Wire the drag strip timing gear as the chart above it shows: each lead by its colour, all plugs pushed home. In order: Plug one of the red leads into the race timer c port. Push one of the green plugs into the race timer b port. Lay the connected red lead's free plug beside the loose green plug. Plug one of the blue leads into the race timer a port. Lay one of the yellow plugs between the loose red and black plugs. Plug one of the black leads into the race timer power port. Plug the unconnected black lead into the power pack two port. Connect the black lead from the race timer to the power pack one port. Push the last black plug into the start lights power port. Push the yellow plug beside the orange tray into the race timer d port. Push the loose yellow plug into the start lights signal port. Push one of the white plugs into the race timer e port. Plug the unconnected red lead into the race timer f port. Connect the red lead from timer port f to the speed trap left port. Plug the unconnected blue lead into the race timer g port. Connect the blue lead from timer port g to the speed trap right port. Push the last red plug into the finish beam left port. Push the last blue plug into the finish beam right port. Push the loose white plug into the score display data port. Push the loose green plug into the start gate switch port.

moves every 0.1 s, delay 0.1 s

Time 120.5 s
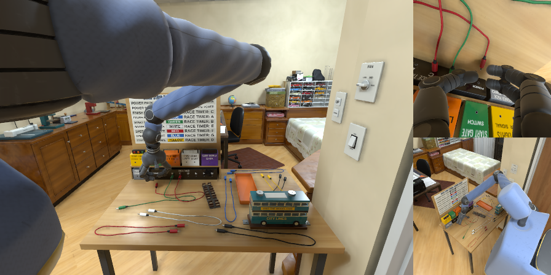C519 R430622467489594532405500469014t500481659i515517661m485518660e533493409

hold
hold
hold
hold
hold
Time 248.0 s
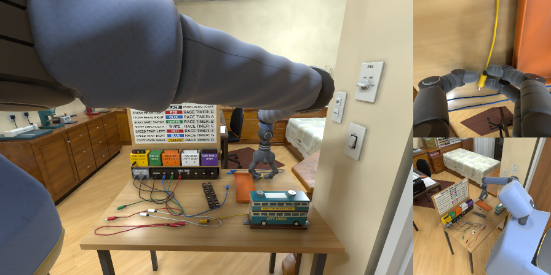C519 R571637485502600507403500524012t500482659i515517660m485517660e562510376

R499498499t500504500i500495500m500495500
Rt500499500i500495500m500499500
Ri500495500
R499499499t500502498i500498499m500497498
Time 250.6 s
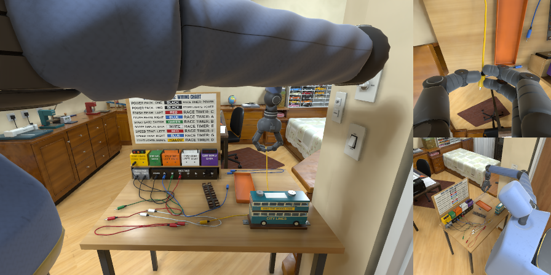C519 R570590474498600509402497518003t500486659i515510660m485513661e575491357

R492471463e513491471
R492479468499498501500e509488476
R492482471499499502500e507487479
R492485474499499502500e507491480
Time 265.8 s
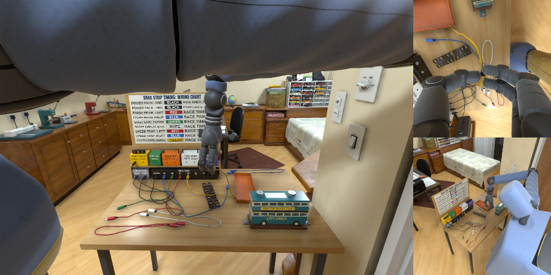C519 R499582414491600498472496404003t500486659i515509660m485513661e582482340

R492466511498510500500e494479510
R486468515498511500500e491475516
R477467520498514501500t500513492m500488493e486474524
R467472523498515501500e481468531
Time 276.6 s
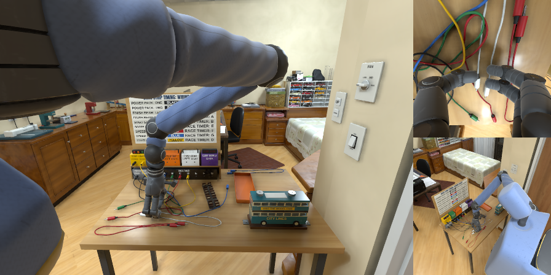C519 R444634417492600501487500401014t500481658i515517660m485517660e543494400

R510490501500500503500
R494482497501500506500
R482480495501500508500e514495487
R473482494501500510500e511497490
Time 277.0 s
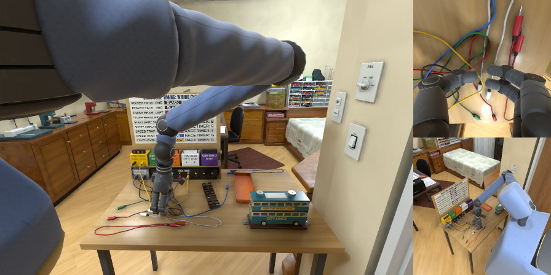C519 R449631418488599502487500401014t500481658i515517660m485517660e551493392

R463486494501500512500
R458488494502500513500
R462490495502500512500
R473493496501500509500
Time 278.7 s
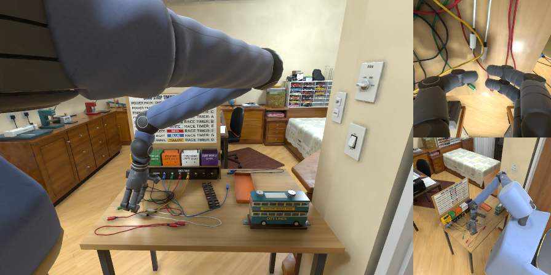C519 R421626416479598503488500401014t500481658i515517660m485517660e537497405

R495519499500500492500
R500519499500500494500
R506512497500500496500
R512504497
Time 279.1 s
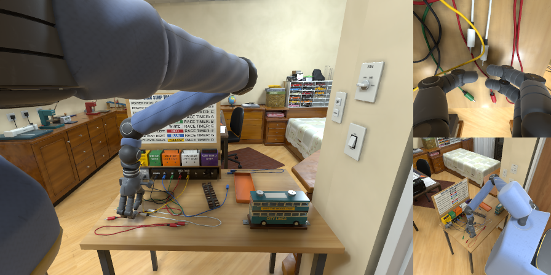C519 R419635416492600501488500401014t500481658i515517660m485517660e524502414

R516500497
R517499497
R517499496
R516499496
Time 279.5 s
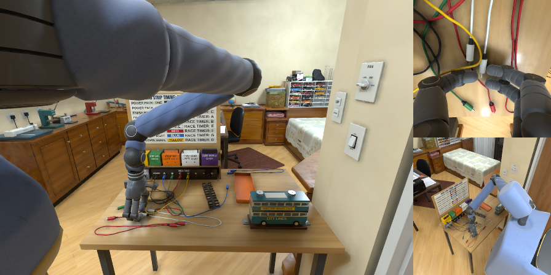C519 R425637415493600501488500401014t500481658i515517660m485517660e528502411

R516499496
R515499497e516497489
R508500498e507499494
R499501499e502501499
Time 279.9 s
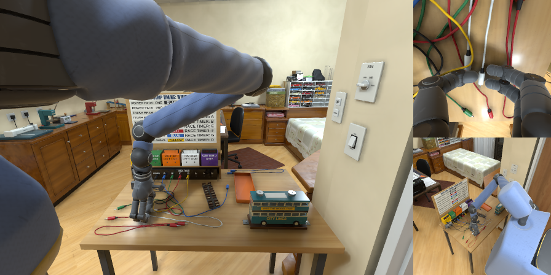C519 R433637414493600501488500401014t500481658i515517660m485517660e535501407

Re499500501
hold
Rt500500501
R499499499
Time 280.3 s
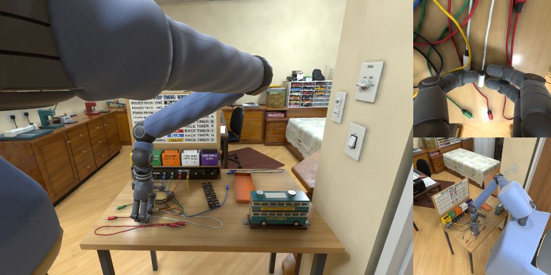C519 R433637414493600501488501401014t500481658i515517660m485517660e534501407

hold
hold
hold
hold
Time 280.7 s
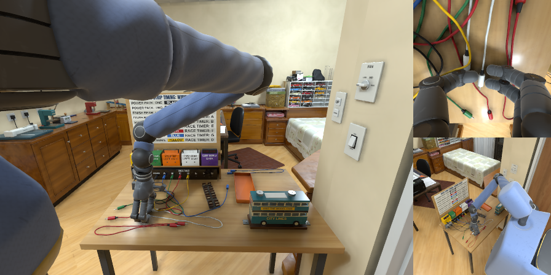C519 R433637414493600501488500401014t500481659i515517660m485517660e534501407

hold
Rt500505500i500495500m500495500
R498499499
Rt500505500i500495500m500495500
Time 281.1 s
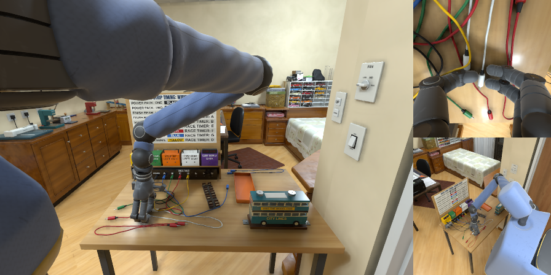C519 R432637414493600501488500401012t500482659i515517660m485517660e534501407

Rt500504500i500495500m500495500
Rt500499500i500495500m500500499
Rt500503498i500497498m500496498
Ri500497498
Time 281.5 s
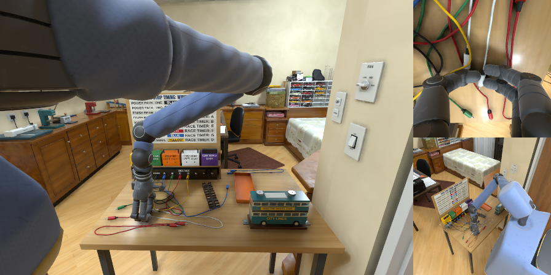C519 R432637414493600501488500401004t500486660i515512661m485513661e534501407

hold
Rt500504498
Rt500505497i500497498m500495498
hold
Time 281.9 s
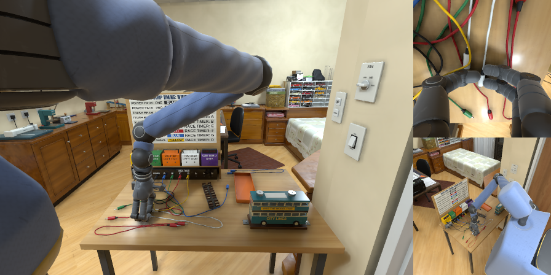C519 R432637414493600501488500401004t500485659i515511660m485513660e534501407

hold
hold
Rt500506496i500496498m500494497
hold
R503498499t500507496i500495498m500493497
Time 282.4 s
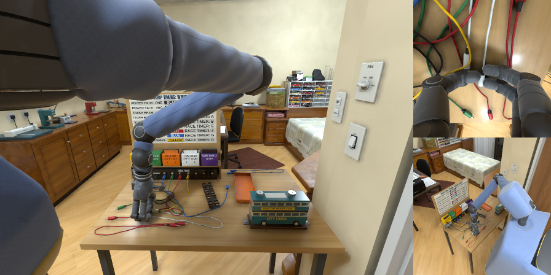C519 R432637414493600501488500401004t500486659i515511660m485513660e534501407

R510495497
R512487497500501500500t500508495i500494497m500492496
R508477498500502500500
R501467501499506500500t500509495m500491496
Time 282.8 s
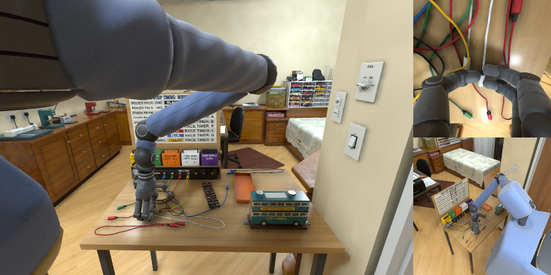C519 R436635413493600501487500401003t500486659i515510660m485513660e538499404

R497458506498514500500
R503459513497521501500t500510494i500493496m500491495
R517469523496524501500
R531480531496525501500t500512493i500492496m500490495
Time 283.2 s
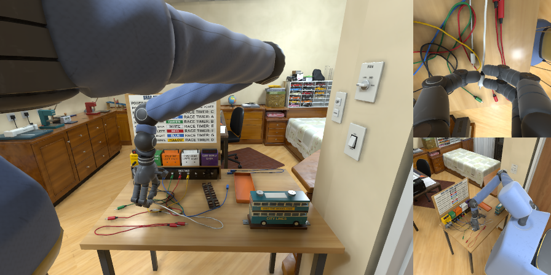C519 R437619416492600501469498405003t500486659i515510660m485512661e542491401

R537487533496525502500
R538490533497524502500i500491495m500489494
R539491534498523502500t500513492m500488494e523491475
R538492535498523502500
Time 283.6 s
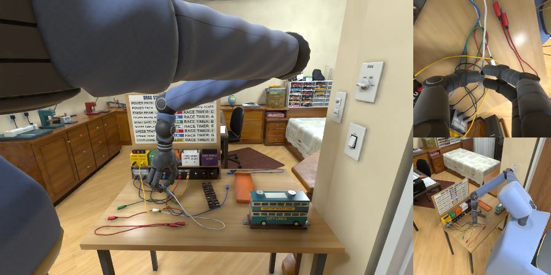C519 R452613430489599498437492423003t500486659i515510660m485513661e553488390

R536492536499524502500
R533494538499525502500
R528496542499527503500
R524503544500528503500e504506496
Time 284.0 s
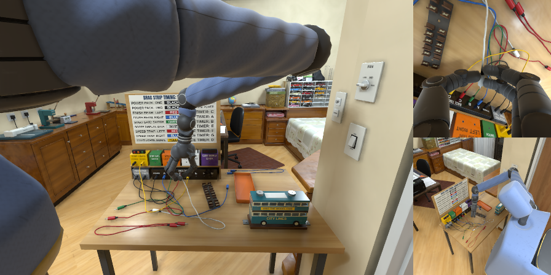C519 R468610445485599500415487450003t500486659i515510660m485513661e560487382

R519513543500526503500e499511503
R514525536500522503500e495516506
R510536526501517502500e494520507
R507538516502511501500
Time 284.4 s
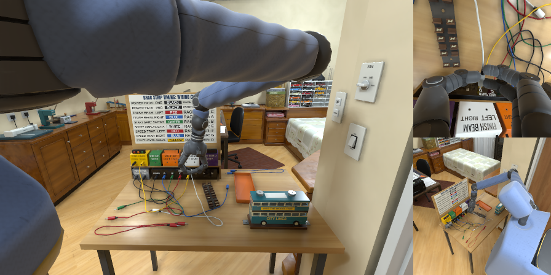C519 R477616463480598505403481485003t500486659i515510660m485513661e560491382

R503532509502507501500
R501519505
R499508501501501500500
hold
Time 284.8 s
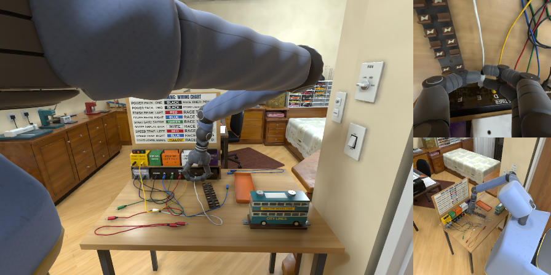C519 R480630469479597508402479497003t500486659i515510660m485513661e558498384

hold
hold
hold
hold
hold
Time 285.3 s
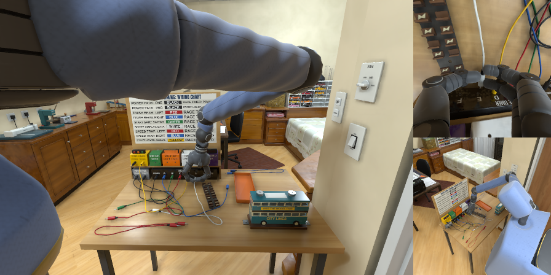C519 R479630469479597508402480497003t500486659i515510660m485513661e558498384

R500501502t500514491i500490494m500487493
R500503506t500515490i500489493m500486492
R500503509t500516490
R500502509501499499500
R499501507i500488493
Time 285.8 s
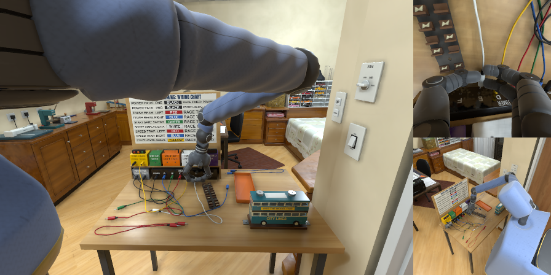C519 R480632472479597508402480497003t500486659i515510660m485513661e556499386

R499500506m500485492
R499499506
R499498505
hold
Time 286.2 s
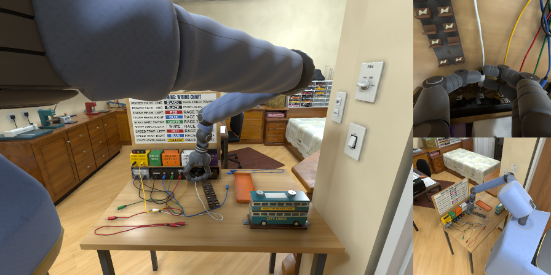C519 R480633475480598509402480496003t500486659i515510660m485513661e555499388

hold
hold
R499498503
R500497506
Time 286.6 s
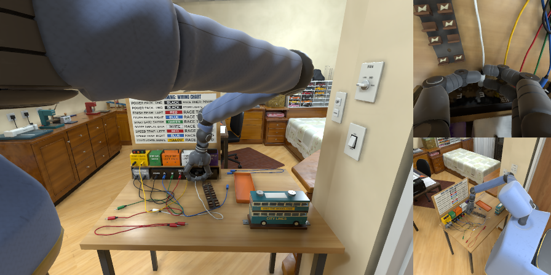C519 R480633476480598509402480496003t500486659i515510660m485513661e554499388

R500496507
R499497507
R499497508
R499497509
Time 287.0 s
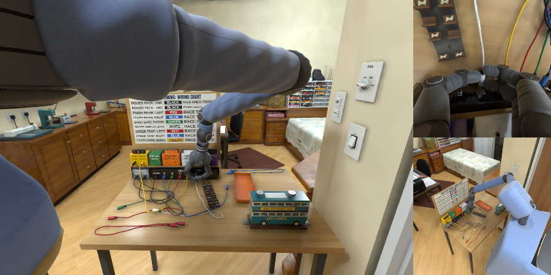C519 R480633477480598508402480496003t500486659i515510660m485513661e553500389

R499497509
hold
hold
R499497502e499498501
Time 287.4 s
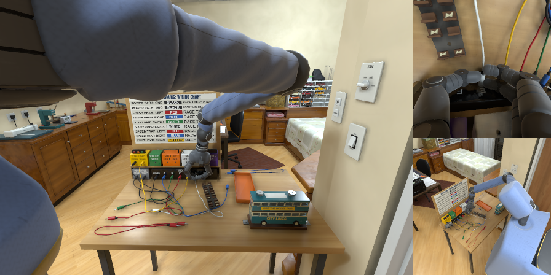C519 R480633478480598508402480496003t500486659i515510660m485513661e553500390

R499498500i500488493e500498500
R499498499t500510493i500493495m500490494
R499498498t500499498i500503498m500500497
Rt500492501i500510500m500507499
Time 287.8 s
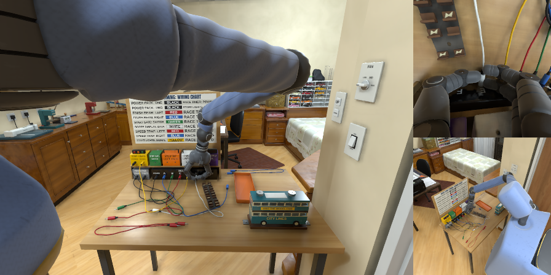C519 R480633478480598509402480496003t500486659i515510660m485513661e553499390

Rt500490501i500511500m500509499
Rt500491500i500509501
Rt500497499m500504500
Ri500501500
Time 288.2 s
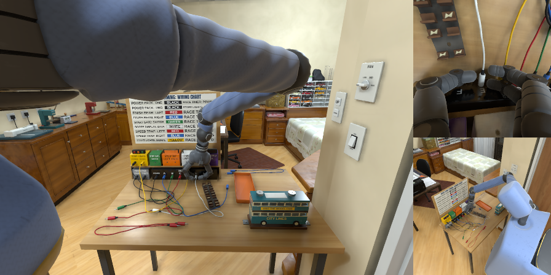C519 R480632478480598509402480496022t500477659i515521660m485521660e553499390

hold
R500497498
R501490493
R502481488500501500500t500504500i500496500m500496500
R500474480501505500500t500504498i500497499m500498499
R497471472502509499500t500503500i500497500m500497500
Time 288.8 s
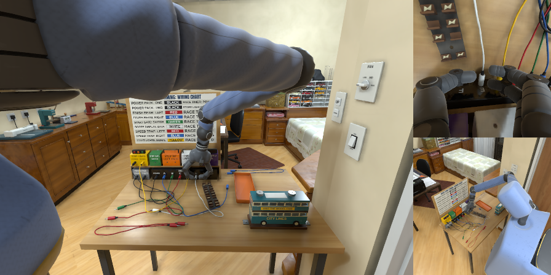C519 R481627475480598510402480497018t500479658i515520660m485520660e558496385

R494474458503517497500t500503499i500497499m500497499e520491476
R490479445504525495500t500507497i500494498m500494498e520495474
R488488438505528494500t500501500i500499500m500499500e516500479
R488495438504528493500t500498501i500501501m500501501e506502493
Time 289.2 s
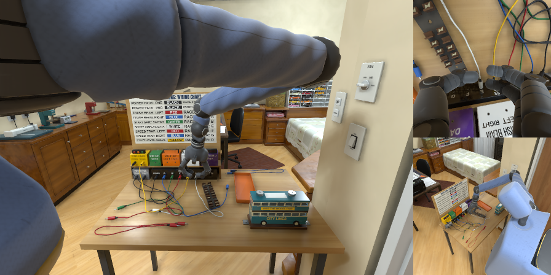C519 R479619459488598518403484520011t500483657i515516659m485517659e564494376

R489500442503527493500e497505505
R489500448502524494500e489503514
R490500449501523493500t500499501e482502525
R491499452500522493500e475503531
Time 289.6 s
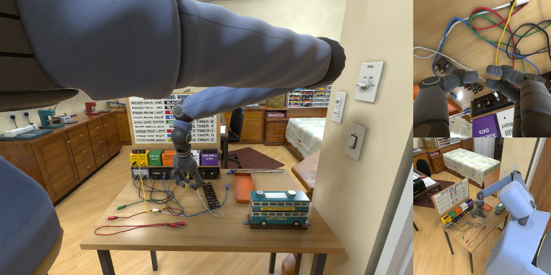C519 R474618435505597526417490555013t500481658i515517660m485517660e564495376

R491500455500521493500e468499538
R491500456500520493500e458487546
R492502458499519493500e453488548
R492504461499518493500e450489547
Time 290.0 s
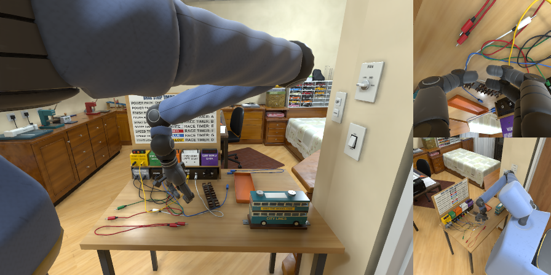C519 R471618415520595523437494578014t500481659i515517660m485517660e552493392

R494509468498515494500e454492539
R495511478498511495500e460491532
R498511487498506497500e477496517
hold
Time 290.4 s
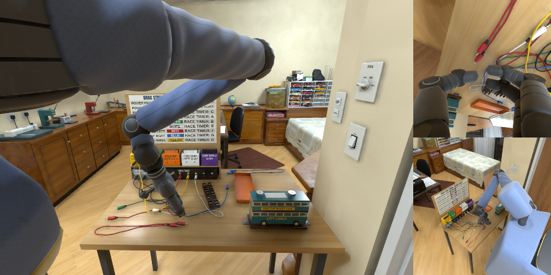C519 R469622401532593516456499590014t500481659i515517660m485517660e530488411

hold
R500498499
hold
hold
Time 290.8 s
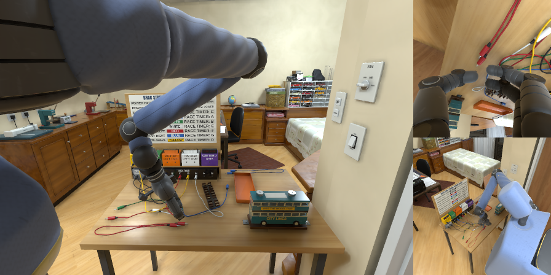C519 R469623401532593516457500590014t500481659i515517660m485517660e530488411

hold
hold
R499499499500504501500
R499500499499508503500e504485497
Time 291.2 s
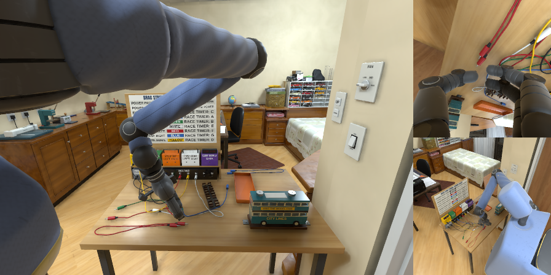C519 R469623401532593515456500590014t500481659i515517660m485517660e530488411

R500502500498512505500
R499501501498515506500e522492484
R500503500498517507500
R500502500498517507500e534509474
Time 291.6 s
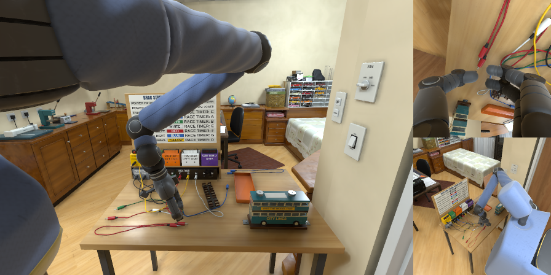C519 R469624401529595508472500596014t500481659i515517660m485517660e533484408

R501503500499516508500
R501506500499515509500
R500512499499511510500
R500517499500506510500e537521464
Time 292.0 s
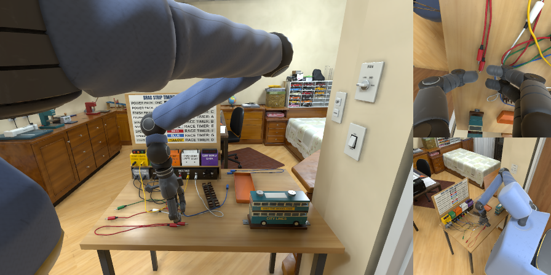C519 R469626401519598501496500600014t500481659i515517660m485517660e546487398

R500519499501502508500e531529466
R500517499501500505500e521529474
R496514499e510521488
R492509500
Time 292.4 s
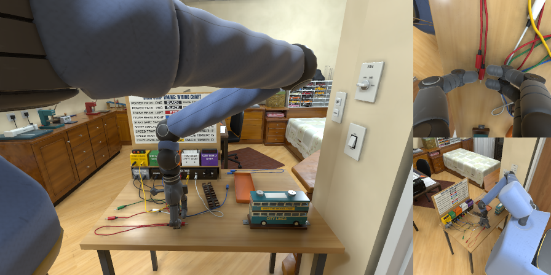C519 R469634401508600500501500600014t500481659i515517660m485517660e556497387

R486504500
R485500499500500500500
R495499499
R507499498
